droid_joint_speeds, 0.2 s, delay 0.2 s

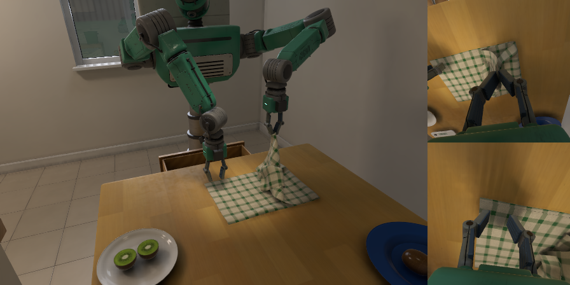R joints 113 -10 21 87 -31 -31 46, 514 -90 145, -1 0 -100, 2 100 0, 33. L joints 108 24 62 96 106 68 -116, 518 135 282, 0 -1 -100, 1 100 -1, 3. Torso joints 314. Base. Camera 1290 -344 675, -86 28 -44, 33 94 -4

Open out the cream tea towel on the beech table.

[-0.07, -0.01, -0.06, -0.01, -0.04, 0.11, -0.03, 0.72, 0.00, 0.00, 0.00, 0.00, 0.00, 0.00, 0.00, 1.00, 0.000, 0.000, 0.000, 0.00]
